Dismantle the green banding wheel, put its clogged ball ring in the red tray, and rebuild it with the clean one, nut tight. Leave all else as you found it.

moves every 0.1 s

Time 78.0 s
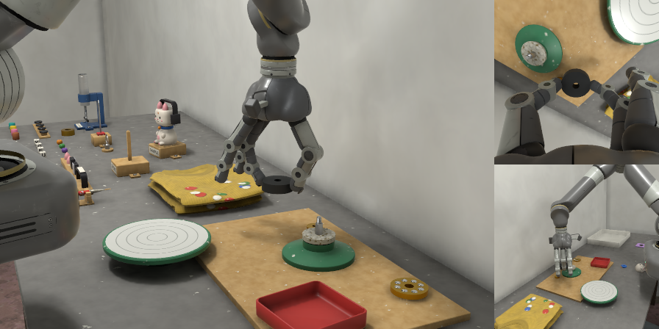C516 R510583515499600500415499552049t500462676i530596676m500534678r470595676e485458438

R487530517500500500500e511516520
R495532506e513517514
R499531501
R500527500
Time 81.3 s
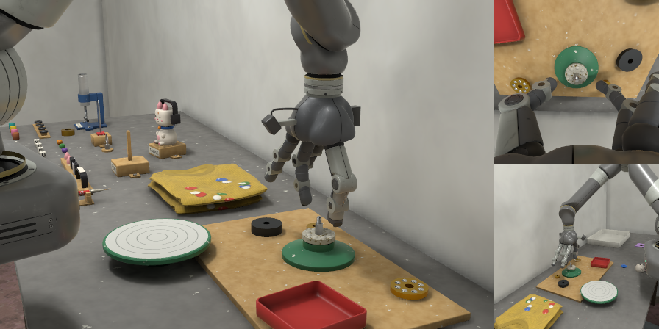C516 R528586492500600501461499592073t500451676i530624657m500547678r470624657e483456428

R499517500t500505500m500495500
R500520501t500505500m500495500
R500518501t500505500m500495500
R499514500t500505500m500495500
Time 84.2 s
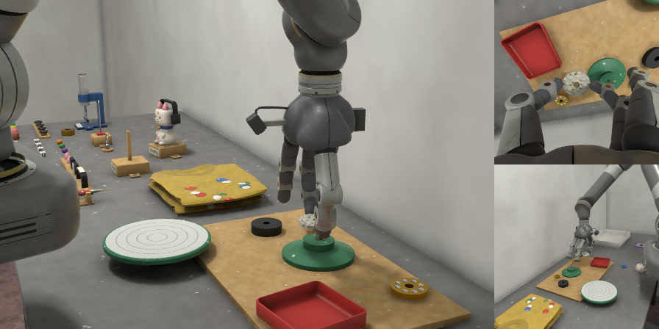C516 R524581465500600501491499600048t500463676i530597676m500534678r470598675e470446417

R493500450500519500500
R493501452500518500500
R494505455499516501500
R496514465499512501500
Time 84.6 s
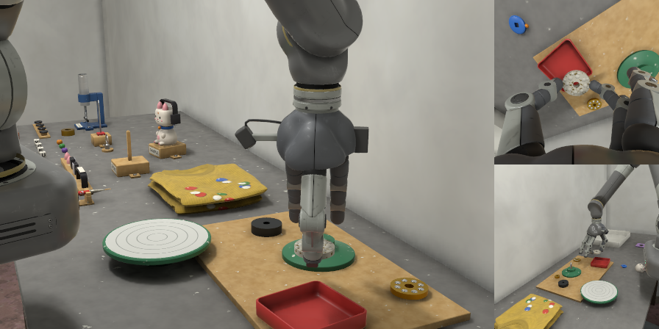C516 R521583445500600501517499599048t500463676i530597676m500534678r470598675e461442412

R497523476499509500500
R498527488
R499524497500501500500
R500514500
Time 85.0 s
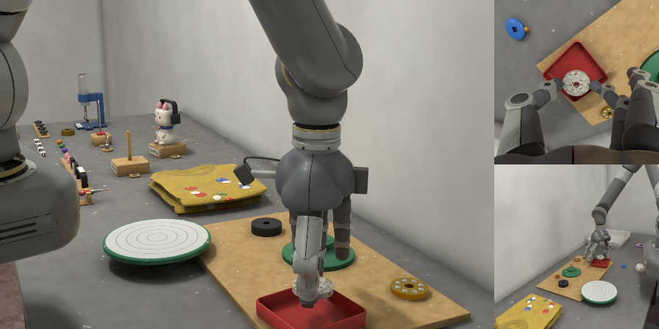C516 R520594440499600501523499597048t500463676i530597676m500534678r470598675e467446410

hold
hold
hold
hold
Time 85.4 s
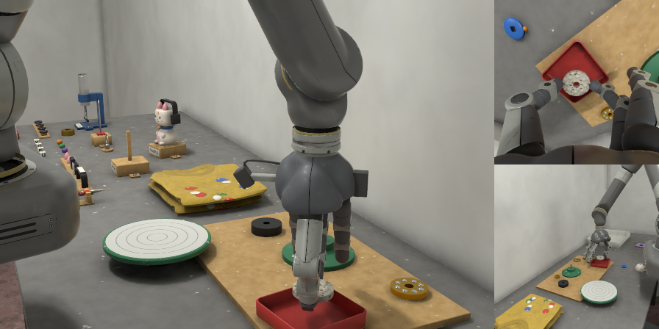C516 R520594440500600501523499597048t500463676i530597676m500534678r470598675e468447410

R498506500e504503497
R497513500
R498516500
R500514500
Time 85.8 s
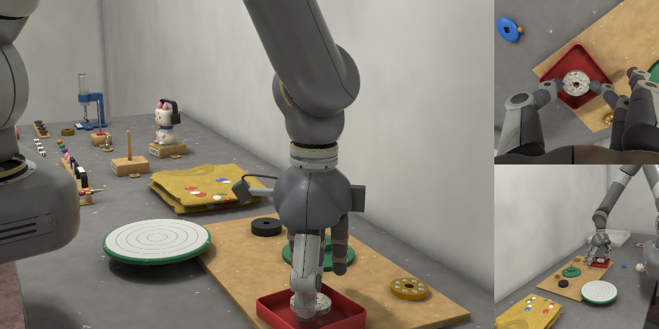C516 R519600440500600501523500597048t500463676i530597676m500534678r470598675e471449409

R499511500
R500509500
R500505500
hold
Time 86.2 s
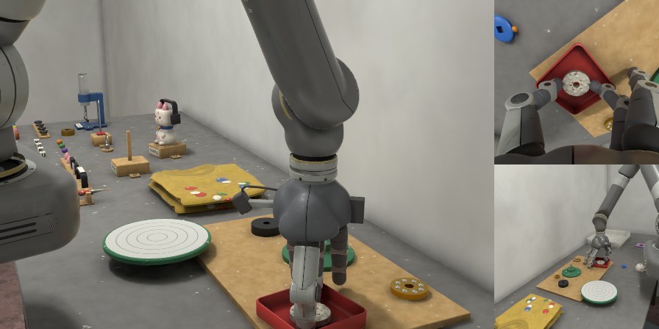C516 R519603440500600500523500597048t500463676i530597676m500534678r470598675e474451410

hold
Rt500505499m500492498
R500500500t500499500m500499500
R500498500t500498500m500501500
R500495500t500497500m500503500
R500491500t500497500m500504500
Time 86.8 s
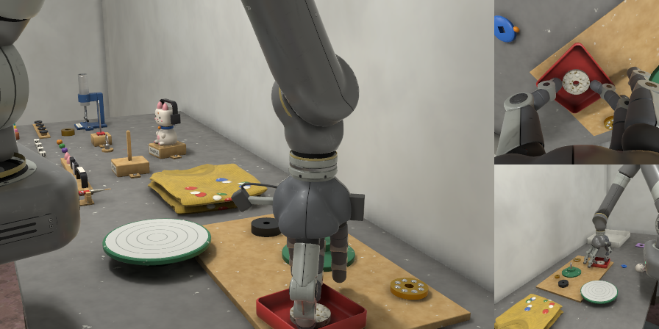C516 R519602440500600501523499597053t500460676i530597676m500536678r470598675e473451410

R500487500t500492500i500508496m500508500r500508496
R500483500t500491500i500516491m500510500r500516491
R501481501i500520487r500516490
R509482505i500516488r500512492
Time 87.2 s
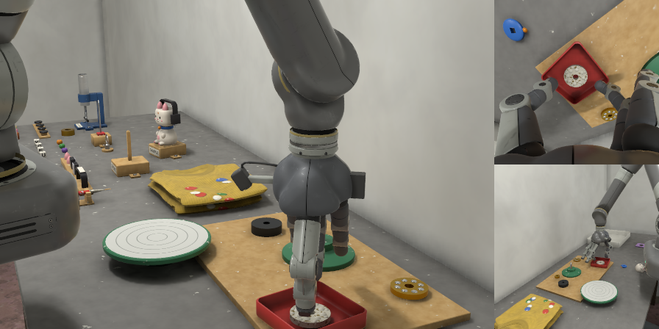C516 R520594440500600501523499597070t500452676i530614666m500546678r470613667e468447409

R519486510i500510492r500509493
R530492516i500509493r500509492
R538497520m500501500r500508493
R541500522i500505495
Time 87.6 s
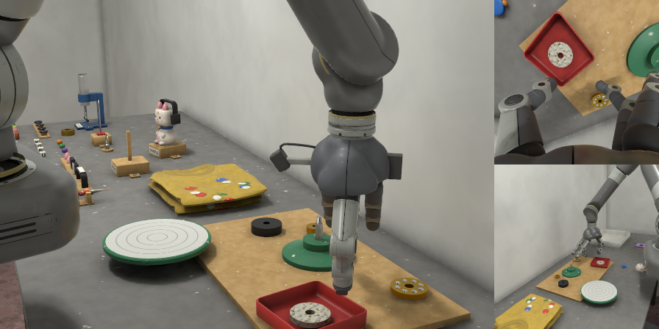C516 R534591448500600501523500597072t500451676i530622659m500547678r470623659e473450411

R540501523i500503497e527520506
R538500521e525520506
R535500519
R531503516
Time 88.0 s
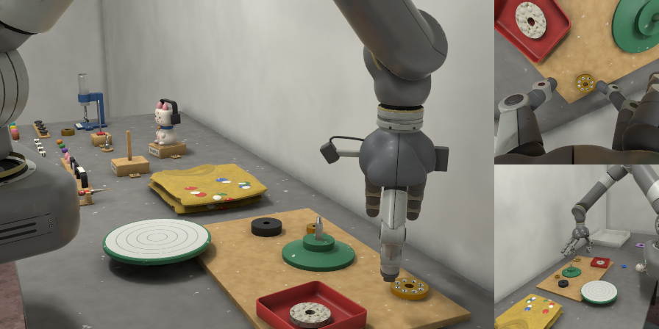C516 R550591456499600500523500597073t500451676i530624657m500547678r470624657e485459414

R525507514
R517512510
R510514505
R504509502
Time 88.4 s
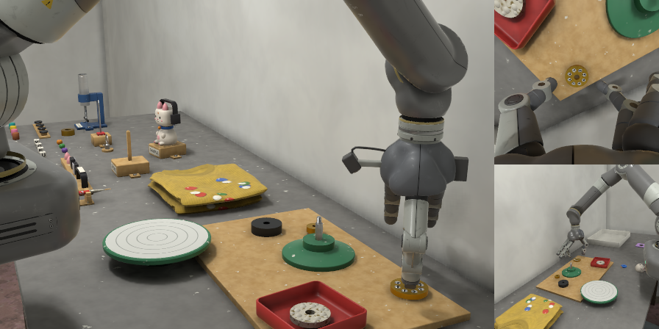C516 R557596460499600500523500597073t500451676i530624657m500547678r470624657e492466417

R501503501
hold
hold
R500505500t500504500m500496500
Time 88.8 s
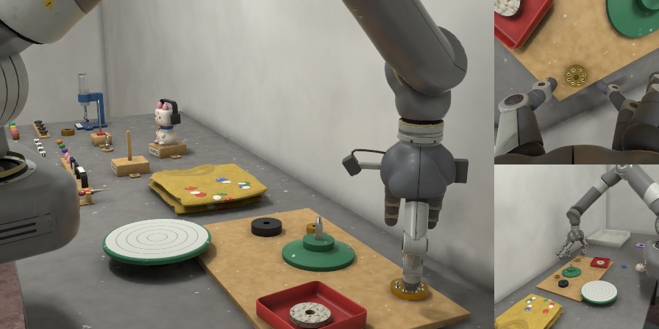C516 R557597460500600501523500597072t500451676i530624657m500547678r470624657e492466418

R500511500t500505500m500495500
R500514500m500495500
R500513499t500505500m500495500
R499511500t500505500m500495500
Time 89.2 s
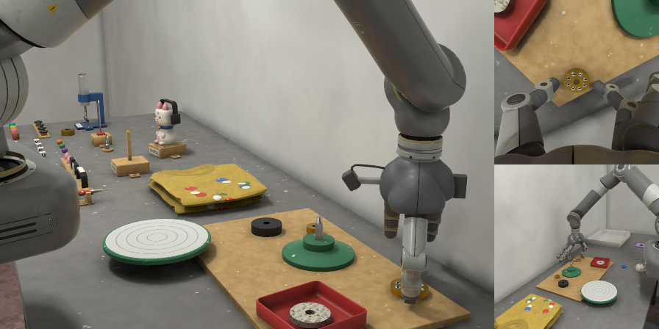C516 R557602460500600500523500597063t500456676i530624657m500542678r470624657e494469418

R500508500t500505500m500495500
Rt500505500m500495500
Rt500505500m500495500
Rt500505500m500495500
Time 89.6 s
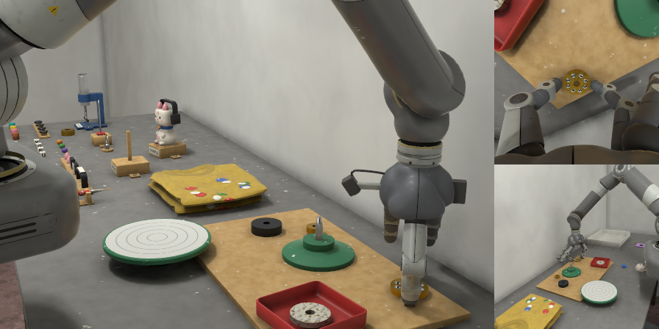C516 R557604460500600500523500597052t500461676i530624657m500536678r470624657e495470418

Rt500505500m500495500
Rt500501500m500499500
Rt500504499i500498502m500494498r500498501
Rt500507498i500493506m500488497r500493506
Rt500510498m500485496r500493506
Ri500492506r500492506
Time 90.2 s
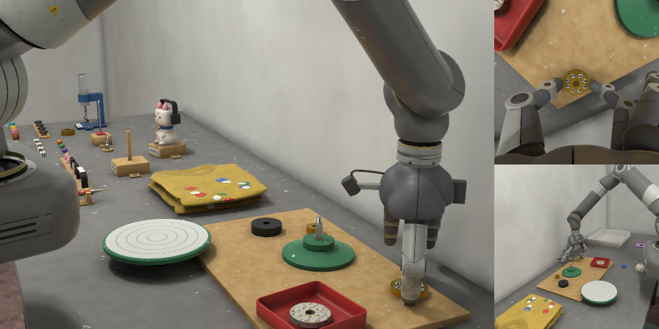C516 R557604460500600500523500597048t500463676i530621660m500534678r470621660e495470418

Rt500510498i500492506m500485497r500492506
R500498501i500492506r500492506
R500486501i500492505r500492505
R499472500i500492505r500492505
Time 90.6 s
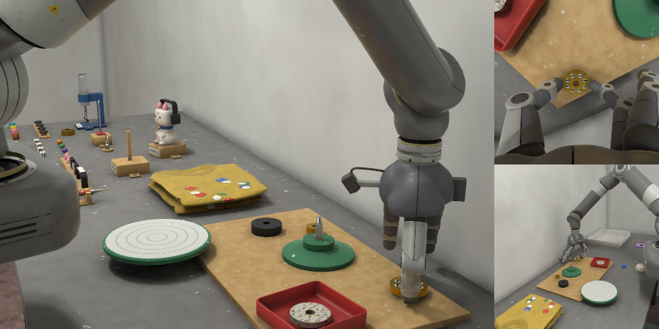C516 R557602460500600500523500597047t500463676i530610668m500533678r470610668e494469418

R498458501i500492505r500492505e482480495
R495453505i500492505r500492505e479477497
R484462517i500492504r500493504e480477505
R472475530e482480512
